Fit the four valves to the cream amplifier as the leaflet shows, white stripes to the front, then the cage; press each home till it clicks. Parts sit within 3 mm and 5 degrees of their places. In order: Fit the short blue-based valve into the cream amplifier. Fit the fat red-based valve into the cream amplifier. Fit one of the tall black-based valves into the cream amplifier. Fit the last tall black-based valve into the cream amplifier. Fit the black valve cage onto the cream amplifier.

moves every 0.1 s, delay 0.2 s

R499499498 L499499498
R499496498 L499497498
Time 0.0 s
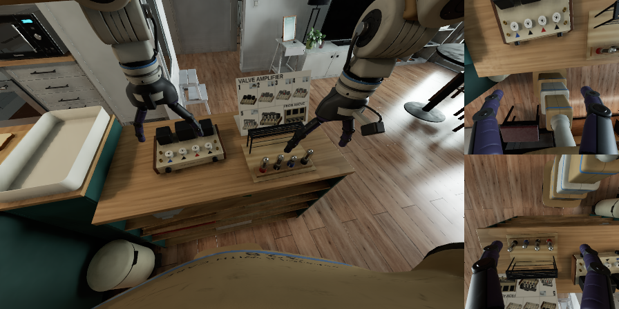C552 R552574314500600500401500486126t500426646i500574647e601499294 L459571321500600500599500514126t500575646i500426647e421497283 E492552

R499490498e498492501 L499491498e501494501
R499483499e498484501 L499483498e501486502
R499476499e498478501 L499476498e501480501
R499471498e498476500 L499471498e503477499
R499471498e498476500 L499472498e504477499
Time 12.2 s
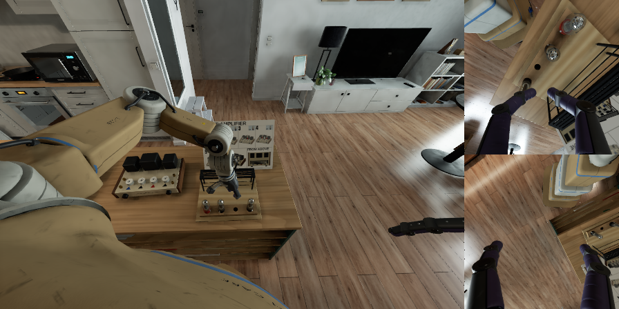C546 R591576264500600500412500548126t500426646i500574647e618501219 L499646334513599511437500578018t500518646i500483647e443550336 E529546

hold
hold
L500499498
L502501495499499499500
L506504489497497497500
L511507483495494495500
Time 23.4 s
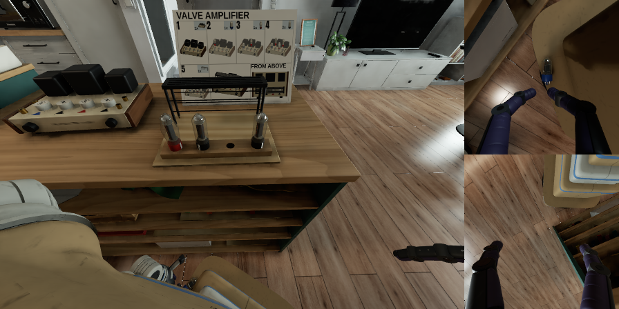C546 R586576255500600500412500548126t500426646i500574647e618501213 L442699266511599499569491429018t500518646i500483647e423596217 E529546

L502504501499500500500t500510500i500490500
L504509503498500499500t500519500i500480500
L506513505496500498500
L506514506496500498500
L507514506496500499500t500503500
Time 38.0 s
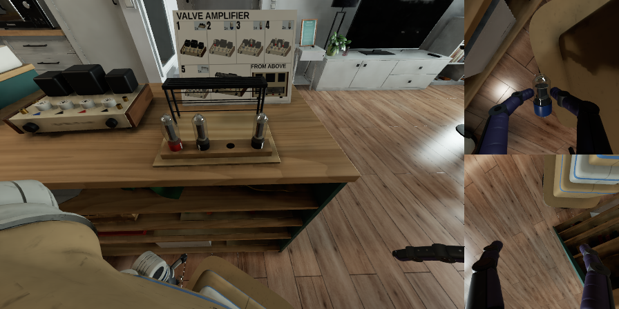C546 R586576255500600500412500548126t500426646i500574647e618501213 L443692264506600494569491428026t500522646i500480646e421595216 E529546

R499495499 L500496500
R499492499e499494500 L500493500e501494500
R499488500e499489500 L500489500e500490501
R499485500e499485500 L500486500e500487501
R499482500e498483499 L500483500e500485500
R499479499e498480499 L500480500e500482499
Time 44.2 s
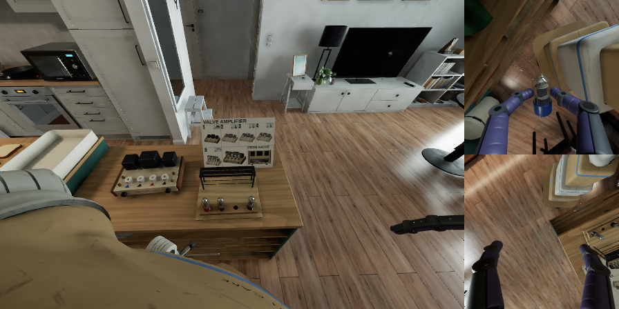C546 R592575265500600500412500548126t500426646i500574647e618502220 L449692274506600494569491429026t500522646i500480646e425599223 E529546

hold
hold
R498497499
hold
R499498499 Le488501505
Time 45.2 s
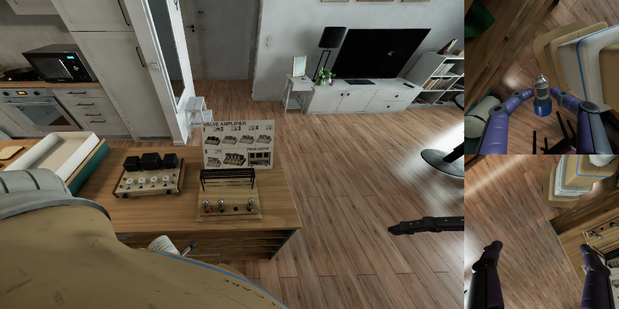C546 R592577265500600500412500548126t500426646i500574647e619501220 L449693274505600494569492428026t500522646i500480646e416599229 E529546

L500499499e471499534
Le473498538
Le476497541
Le480497542
Le484496543
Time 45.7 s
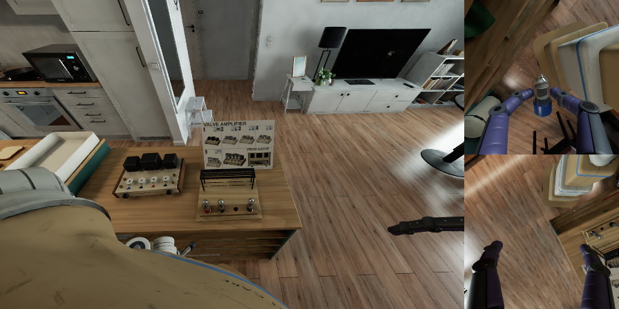C546 R592577265500600500412500548126t500426646i500574647e619501220 L449693274505600494569492428026t500522646i500480646e400599246 E529546

L500498499e488495542
L498494502500502499500e492495530
L498488506500506499500
L497481511500510499500
L497476516501513500500
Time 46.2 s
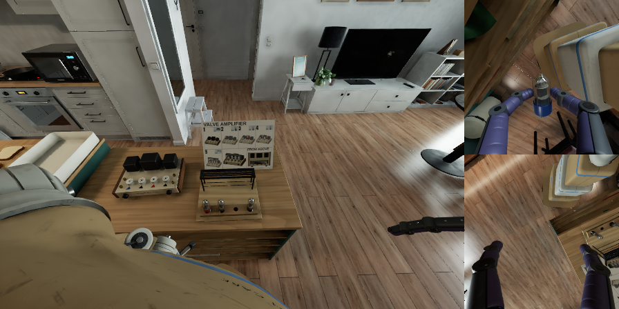C546 R592577265500600500412500548126t500426646i500574647e619501220 L449692275506600494568492427026t500522646i500480646e392596265 E529546

L496470521501516500500
L495467525501520500500e501497529
L493468532502524500500e502493542
L491473537502528500500e502487551
L490482541502532500500e503480553
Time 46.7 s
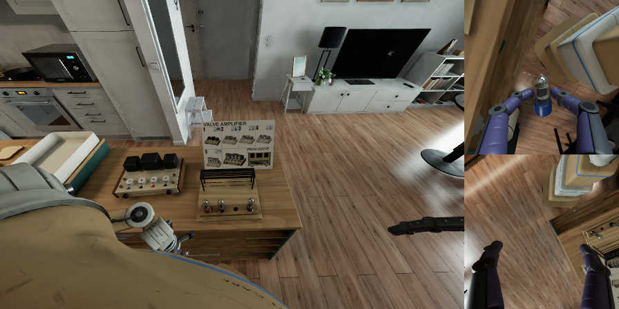C546 R592577265500600500412500548126t500426646i500574647e619501220 L447678285505600495545493411026t500522646i500480646e391594274 E529546

L490490544502535501500e502479546
L490496545502535501500
L491500545501535500500
L491501546501536500500
L491502545502536500500
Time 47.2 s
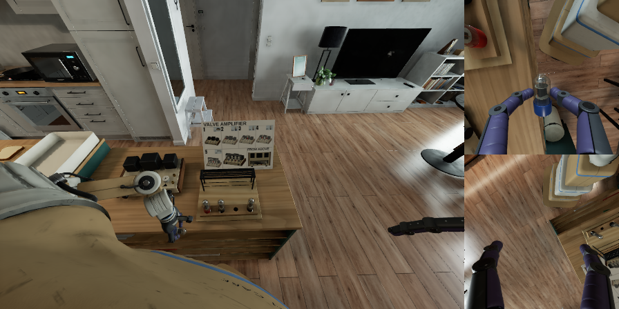C546 R592577265500600500412500548126t500426646i500574647e619501219 L442672310502600497481497402026t500522646i500480646e391585298 E529546

L491502544503534501500
L491502542503533501500
L493505535502528501500
L494510525501521501500
L497512514501512500500
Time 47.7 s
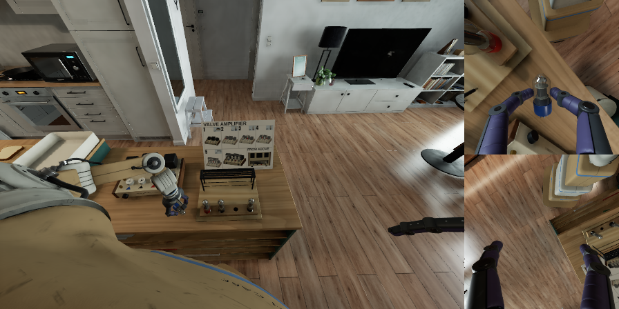C546 R592577265500600500412500548126t500426646i500574647e619501219 L438674330501600499434499425026t500522646i500480646e395582305 E529546

L499511505501506500500
L500506500
hold
L500499498
hold
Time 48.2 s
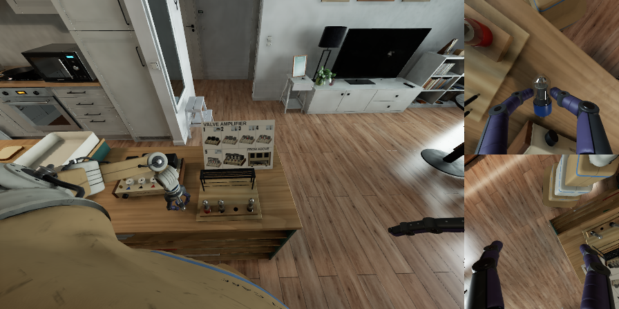C546 R592576265500600500412500548126t500426646i500574647e619501219 L437679336500600499423500437026t500522646i500480646e399584307 E529546

hold
hold
hold
L501498498
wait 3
L500500499
L500502499
L500504499
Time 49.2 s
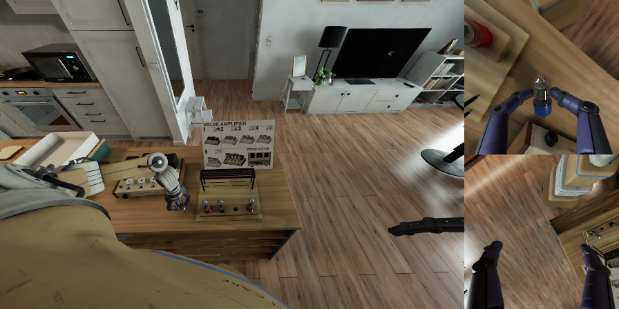C546 R592577265500600499412500548126t500426646i500574647e619501219 L437679336500600499423500437026t500522646i500480646e399584307 E529546

L500504499
L500504499
L500504498
L500504499
L500503499
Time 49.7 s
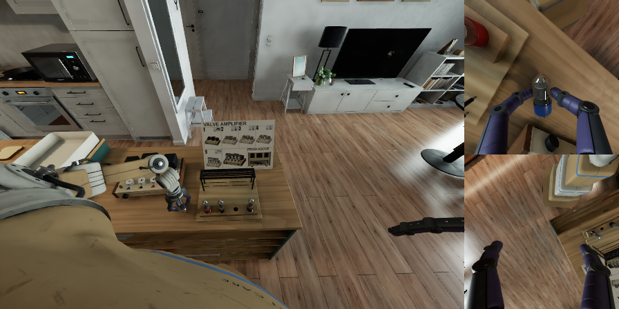C546 R592577265500600500412500548126t500426646i500574647e619501219 L437682336500600499423500437026t500522646i500480646e400585307 E529546

L500503499
L501502498
L501502499
L500501499
L500501499
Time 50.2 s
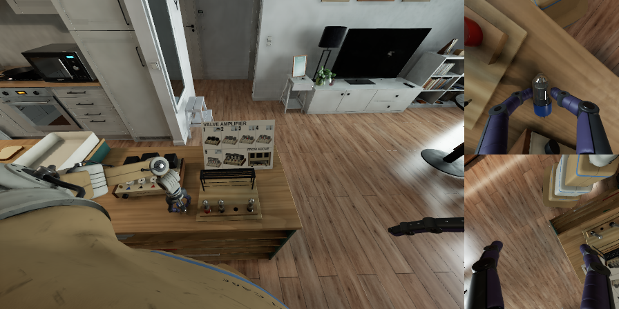C546 R592577265500600500412500548126t500426646i500574647e619501219 L437684336500600499423500437026t500522646i500480646e401586306 E529546

hold
L500500499
L500500499
L500501499
L500501499
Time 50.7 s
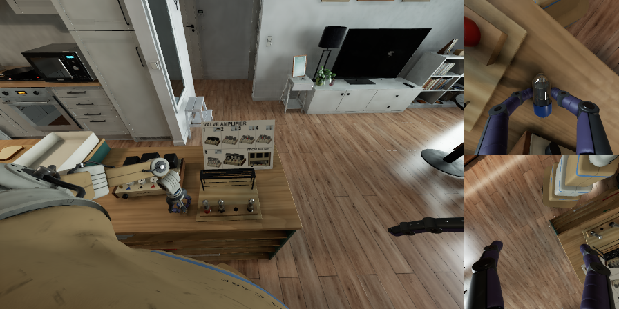C546 R592577265500600500412500548126t500426646i500574647e619501219 L437685336500600499423500437026t500522646i500480646e401587306 E529546

L500498499
L500498499
hold
hold
hold
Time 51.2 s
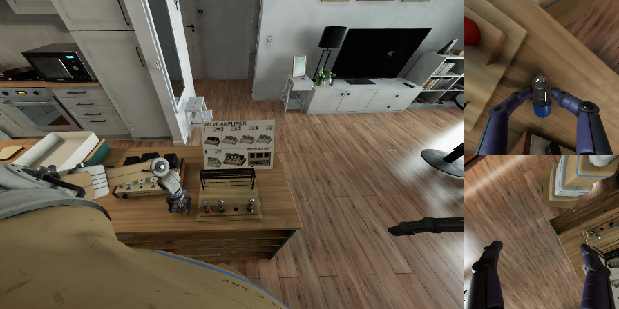C546 R592577265500600499412500548126t500426646i500574647e619501219 L437685336500600499423500437026t500522646i500479646e401587306 E529546

hold
Lt500495499i500507499
Lt500498499i500503499
Lt500501500i500499500
Lt500503500i500497500
Lt500505500i500496500
Lt500506500i500494500
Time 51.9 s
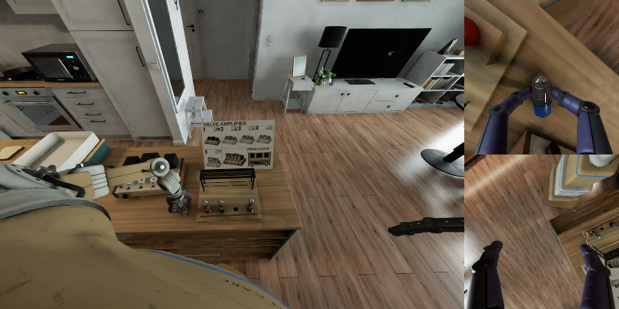C546 R592577265500600500412500548126t500426646i500574647e619501219 L437685336500600499423500437029t500523646i500478647e401587306 E529546

Lt500503500i500496500
hold
hold
L501499497502500502500
L502499496505499504500
L504499494508499506500
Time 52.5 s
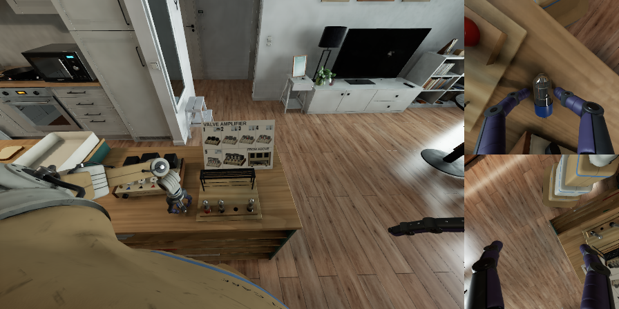C546 R592577265500600500412500548126t500426646i500574647e619501219 L437685336500600499423500437039t500528646i500473647e401587306 E529546

L504498494508499506500
L504499494508500506500
L503499495507500506500
L502499495505500504500
hold
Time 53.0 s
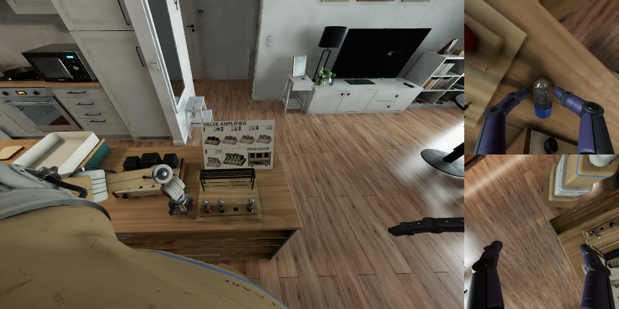C546 R592577265500600500412500548126t500426646i500574647e619501219 L438686334491599511423500436039t500528646i500473647e401589304 E529546

hold
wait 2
Lt500497500i500504500
Lt500496500i500505500
Lt500496500i500505500
Lt500496500i500505500
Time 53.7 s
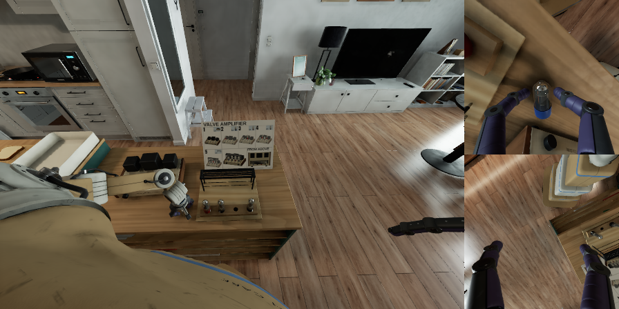C546 R592577265500600500412500548126t500426646i500574647e619501219 L438686333488598515423500436038t500527646i500473647e401590303 E529546

Lt500496500i500505500
Lt500496500i500505500
Lt500499500i500503499
Li500504498
hold
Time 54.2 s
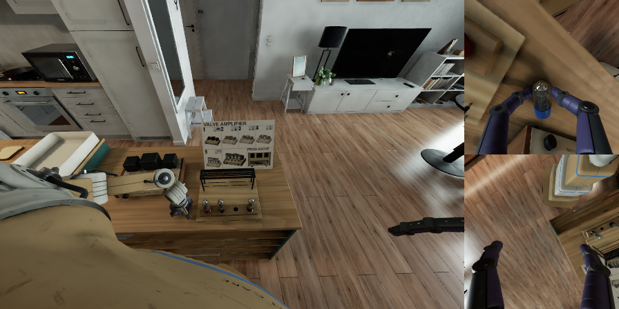C546 R592577265500600500412500548126t500426646i500574647e619501219 L438686333488598515423500436027t500522646i500479647e401590303 E529546

Lt500498499i500503499
Li500502500
hold
hold
L500495499
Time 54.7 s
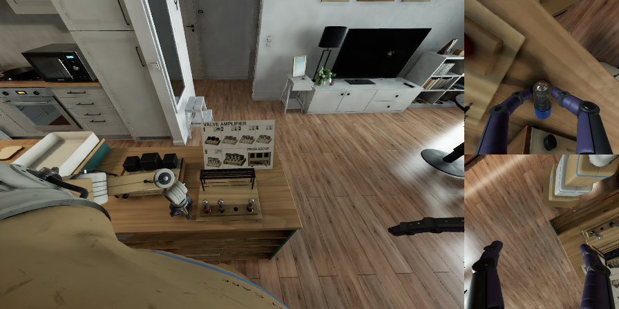C546 R592577265500600500412500548126t500426646i500574647e619501219 L438686333488598515423500436027t500523646i500479647e401590303 E529546

L500491500
L499489500
L499489500
L499489500
L499489501
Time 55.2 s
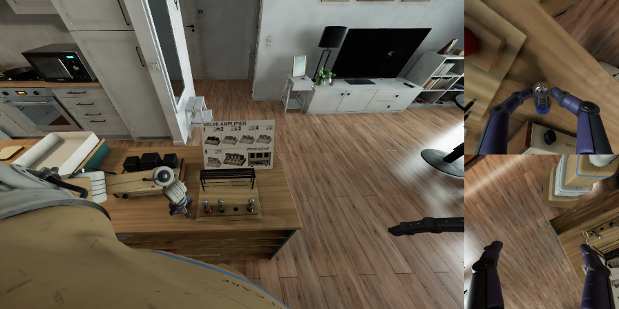C546 R592577265500600500412500548126t500426646i500574647e619501219 L438683334488598515423500436027t500523646i500479647e401589303 E529546

L498490501
L498490501
L497490502
L497491502
L497491502
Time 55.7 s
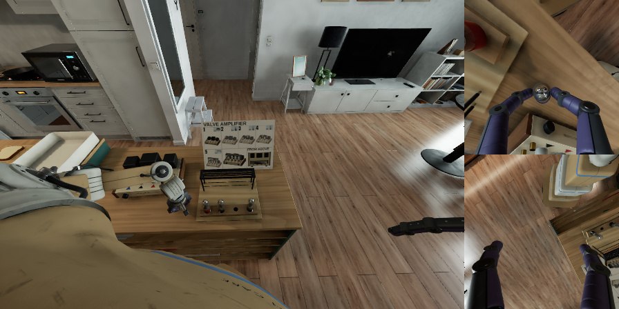C546 R592577265500600499412500548126t500426646i500574647e619501219 L437678335488598515423500436027t500523646i500479647e399587304 E529546

L497491503
L497492504
L497492503
L496492503
L496493504
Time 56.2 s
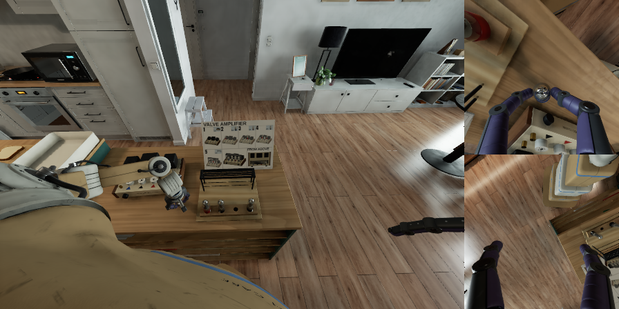C546 R592577265500600500412500548126t500426646i500574647e619501219 L436674337488598515423500436027t500523646i500479647e398585305 E529546

L496494504
L496494504
L495494504
L495495504
L497495502
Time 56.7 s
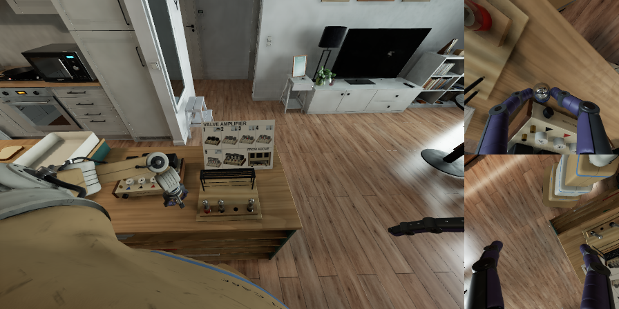C546 R592577265500600500412500548126t500426646i500574647e619501219 L434672339488598515423500436027t500523646i500479647e397583306 E529546

L499494500
L500494499
L500493499
L500493499
L500494499
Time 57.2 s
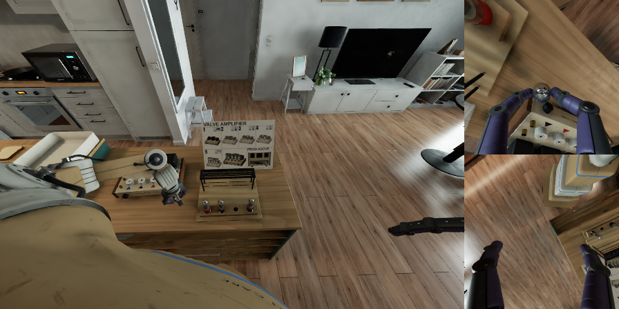C546 R592577265500600500412500548126t500426646i500574647e619501219 L433670340488598515423500436027t500523646i500479647e396582307 E529546

L501494499
L501495499e502496505
L500496499e501495506
L500497498e501495505
L500497498
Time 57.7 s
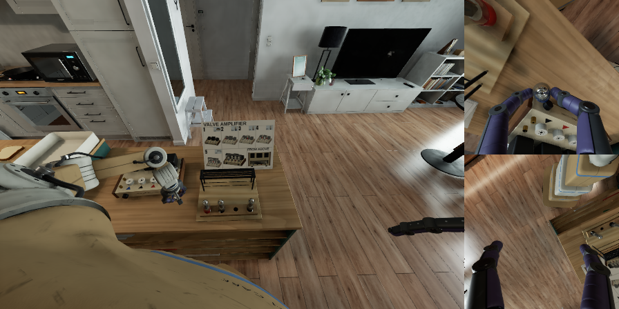C546 R592577265500600500412500548126t500426646i500574647e619501219 L433667340488598515423500436027t500523646i500479647e396580308 E529546

hold
hold
hold
L495499498499501500500
L489499497499504500500
L481498496499507500500
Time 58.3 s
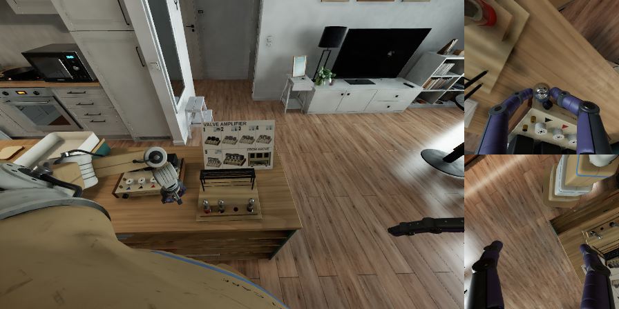C546 R592577265500600499412500548126t500426646i500574647e619501219 L433667340488598515423500436027t500523646i500479647e396579309 E529546

L476498495500509499500
L470499494499511499500
L465499494499513499500
L464500495499513499500
L462502496499513500500
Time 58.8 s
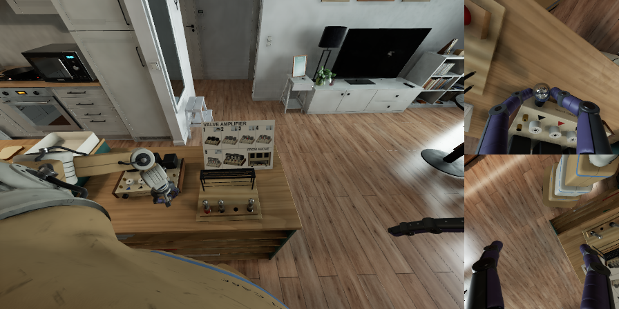C546 R592577265500600500412500548126t500426646i500574647e619501219 L422667339490598515416499446027t500523646i500479647e387572306 E529546

L462505496499513500500
L462505497500513499500
L463505498500512499500
L462506498500512499500i500504499
L464507498500512500500
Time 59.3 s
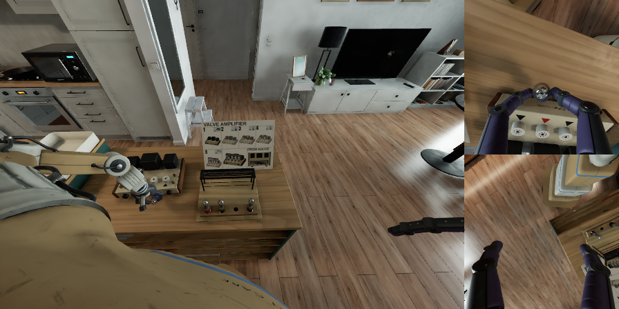C546 R592577265500600499412500548126t500426646i500574647e619501219 L401670337494599515405499469027t500523646i500479647e378558302 E529546

L464506498500511500500
L468505500501509500500
L474504502501507500500
L482503505
L488501506500502500500
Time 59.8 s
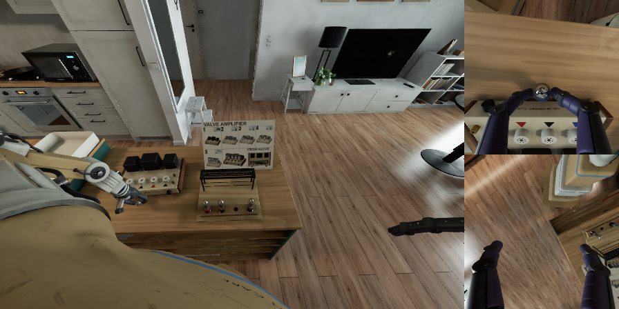C546 R592577265500600500412500548126t500426646i500574647e619501219 L385674337498599515401500486027t500523646i500480647e377555301 E529546

L494499506
L497497505
L500494504
L500490504
L500488504
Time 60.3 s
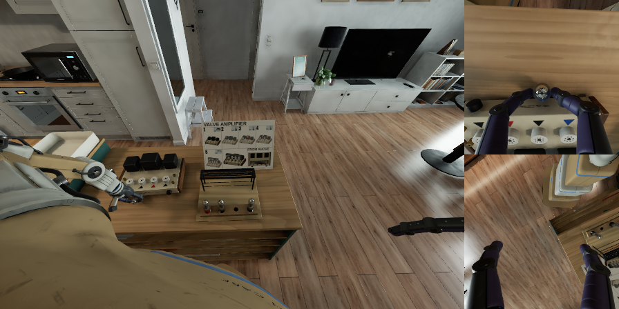C546 R592577265500600499412500548126t500426646i500574647e619502219 L379675341499599515400500490027t500523646i500480647e378558301 E529546

L500488504
L500489503
L500490504
L500491504
L499491505
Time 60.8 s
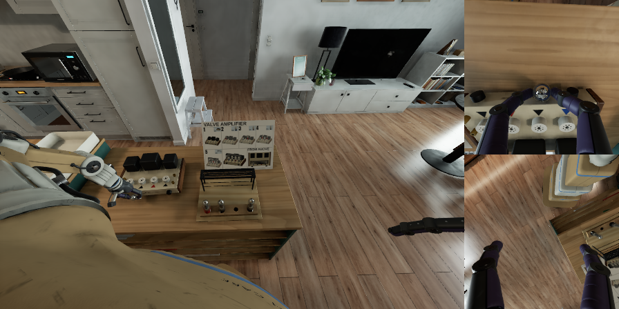C546 R592577265500600499412500548126t500426646i500574647e619501219 L379670344498599515400500490027t500523646i500480647e377554302 E529546

L499491505
L499491506
L500492506
L500493506
L500495504
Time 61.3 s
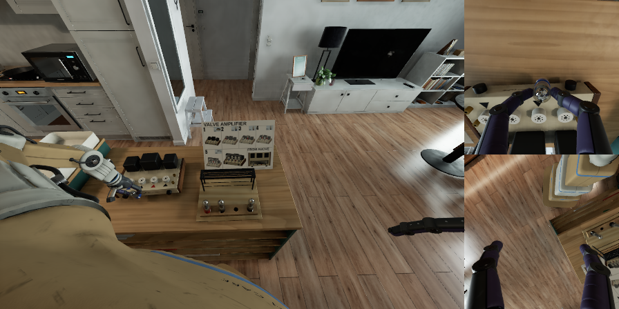C546 R592577265500600499412500548126t500426646i500574647e619501219 L379667347498599515400500490027t500523646i500480647e377552302 E529546

L500496503
hold
L500497500
hold
hold
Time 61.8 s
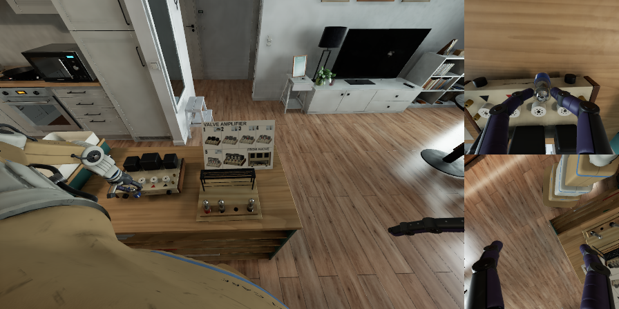C546 R592577265500600499412500548126t500426646i500574647e619501219 L378665349498599515400500490027t500523646i500480647e378553303 E529546

hold
L501497497t500494498i500508497
L501496496t500488497i500516494
L500495496t500483494i500523490
L500494496
